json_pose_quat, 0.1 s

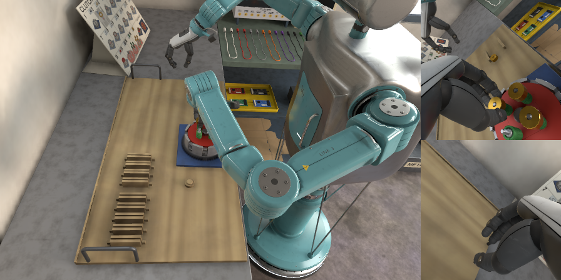R 536 -270 970, 0 0 -100, 100 0 0, 26, tips 15 26 125, 24 68 125, 6 67 125. L 466 21 959, 1 0 -100, -6 100 0, 15, tips 16 -32 124, 24 -62 125, 5 -61 125. Base. Camera 508 676 1552, -8 -69 -72, -100 4 8
{"right": {"position": [0.536, -0.270, 0.970], "rotation": [0.003, 0.708, 0.706, 0.000], "gripper": 0.026, "thumb": [0.015, 0.026, 0.125], "index": [0.024, 0.068, 0.125], "middle": [0.006, 0.067, 0.125]}, "left": {"position": [0.466, 0.021, 0.959], "rotation": [0.005, -0.030, 1.000, -0.002], "gripper": 0.015, "thumb": [0.016, -0.032, 0.124], "index": [0.024, -0.062, 0.125], "middle": [0.005, -0.061, 0.125]}, "base": [0.000, 0.000, 0.000]}

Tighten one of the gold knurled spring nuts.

{"right": {"position": [0.536, -0.271, 0.970], "thumb": [0.014, 0.027, 0.125], "middle": [0.006, 0.068, 0.125]}, "left": {"rotation": [0.008, 0.166, 0.986, 0.000], "gripper": 0.000, "thumb": [0.019, -0.064, 0.111], "index": [0.021, -0.047, 0.119], "middle": [0.005, -0.047, 0.118]}}
